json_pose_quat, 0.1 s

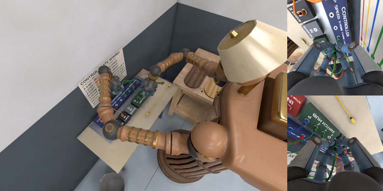R 563 -68 201, 19 17 -97, 3 98 18, 9, tips 0 -15 177, 15 0 178, 1 14 177, -14 -1 177. L 777 26 220, -8 -19 -98, 92 36 -15, 9, tips 0 14 177, 16 0 178, 0 -14 178, -13 0 178. Base. Camera 230 510 1221, 28 -46 -84, -86 -50 -1
{"right": {"position": [0.563, -0.068, 0.201], "rotation": [0.093, 0.025, 0.992, 0.086], "gripper": 0.009, "thumb": [0.000, -0.015, 0.177], "index": [0.015, 0.000, 0.178], "middle": [0.001, 0.014, 0.177], "ring": [-0.014, -0.001, 0.177]}, "left": {"position": [0.777, 0.026, 0.220], "rotation": [0.018, 0.555, 0.826, -0.102], "gripper": 0.009, "thumb": [0.000, 0.014, 0.177], "index": [0.016, 0.000, 0.178], "middle": [0.000, -0.014, 0.178], "ring": [-0.013, 0.000, 0.178]}, "base": [0.000, 0.000, 0.000]}

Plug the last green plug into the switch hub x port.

{"right": {"position": [0.575, -0.101, 0.201], "rotation": [0.084, 0.054, 0.992, 0.075], "gripper": 0.000, "thumb": [0.000, 0.013, 0.156], "index": [-0.027, 0.000, 0.143], "middle": [-0.001, -0.026, 0.145], "ring": [0.026, 0.000, 0.145]}, "left": {"position": [0.781, 0.024, 0.185], "rotation": [0.024, 0.555, 0.826, -0.095], "gripper": 0.000, "thumb": [0.000, -0.014, 0.156], "index": [-0.027, -0.001, 0.143], "middle": [0.000, 0.026, 0.144], "ring": [0.029, 0.000, 0.143]}}
